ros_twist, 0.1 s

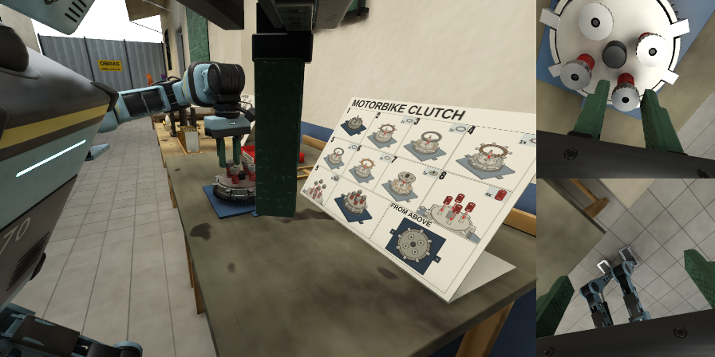R 398 -338 252, 0 0 -100, -35 -94 0, 110. L 431 262 99, -1 0 -100, -90 -43 0, 32. Base. Camera 389 -398 307, 21 91 -36, 98 -22 1

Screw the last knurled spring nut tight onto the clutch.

right_twist: {linear: {x: 0.000, y: 0.000, z: 0.000}, angular: {x: 0.00, y: 0.00, z: 0.00}}
right_gripper: {position: 0.110}
left_twist: {linear: {x: 0.001, y: 0.000, z: 0.003}, angular: {x: 0.00, y: -0.01, z: 2.06}}
left_gripper: {position: 0.032}
cmd_vel: {linear: {x: 0.000, y: 0.000}, angular: {z: 0.00}}
